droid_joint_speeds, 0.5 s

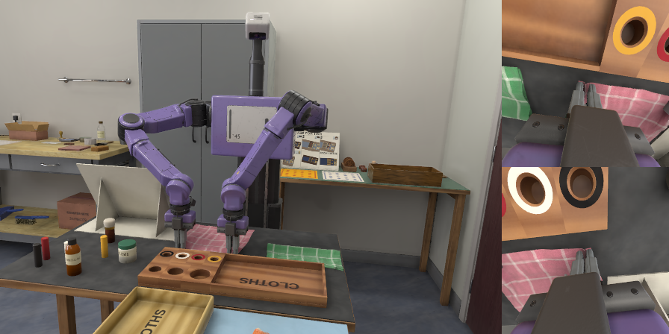R joints 80 44 64 104 -87 -70 80, 434 -176 14, 0 0 -100, 10 -99 0, 6. L joints 105 -10 31 88 -48 -38 81, 436 8 13, 0 0 -100, 1 -100 0, 10. Torso joints 831. Base. Camera 1502 260 533, -96 -18 -20, -19 98 3

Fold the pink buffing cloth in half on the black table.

[0.02, -0.02, -0.01, 0.01, 0.02, -0.03, 0.03, 0.93, 0.03, -0.01, 0.01, 0.02, 0.01, 0.00, 0.01, 0.94, 0.000, 0.000, 0.000, 0.000]
